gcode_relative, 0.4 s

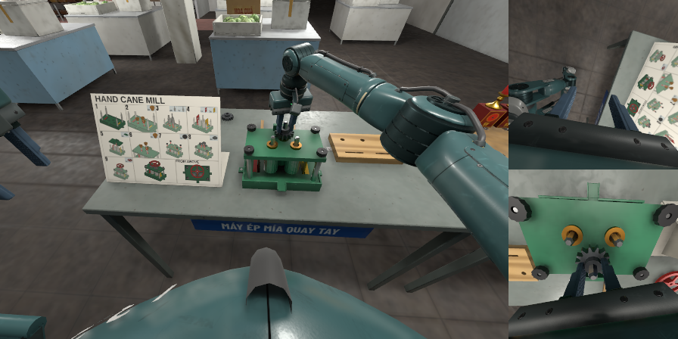R 648 -67 989, 15 3 -99, -26 97 0, 29. L 299 381 1118, 0 1 -100, 100 2 0, 60. Base. Head 3 46. Camera 110 4 1343, 70 4 -72, 5 -100 0

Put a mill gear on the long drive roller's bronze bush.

T1 G91 G1 X-0.8 Y-0.1 Z-8.3 A0.0 B-0.5 C0.0 S44.0
